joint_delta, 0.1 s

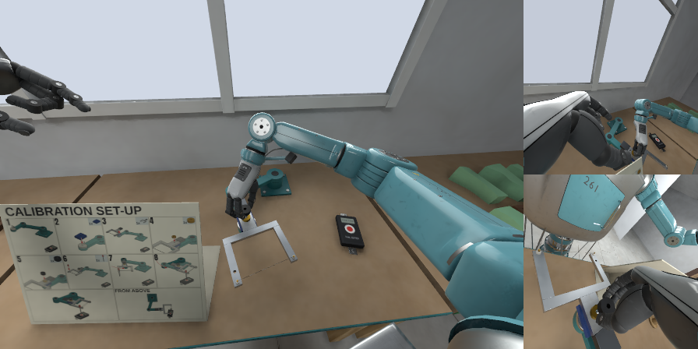R joints 81 29 -68 85 109 -89 -68, 462 -91 163, -2 0 -100, -53 85 1, 24, tips 16 26 125, 24 65 126, 7 66 125. L joints 81 36 -20 83 104 -95 37, 499 172 452, -41 -71 -58, -87 50 0, 43, tips 15 -7 124, 15 -87 126, 6 -43 74. Torso joints 285. Base. Head -20 40. Camera 157 -29 549, 72 -26 -64, -34 -94 0

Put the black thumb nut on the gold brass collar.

R498500499500499501498486t502513497i499492498m500494498 L500500500500500500500499t500500500i500500500m500500499
